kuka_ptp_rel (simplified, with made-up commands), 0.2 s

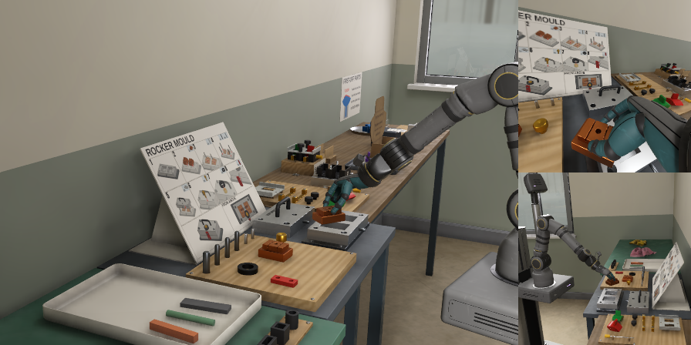R joints -5 9 -3 124 89 6 -42, 527 66 83, 24 52 -82, 87 -49 -6, 18, tips 13 18 104, 14 60 105, 5 38 53. Torso joints 493. Base. Camera -260 1368 557, 60 -76 -25, -78 -62 2

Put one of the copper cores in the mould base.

PTP_REL {A1 2.10, A2 0.04, A3 2.26, A4 -0.40, A5 8.28, A6 -6.10, A7 -2.63}
GRIP(2.9)
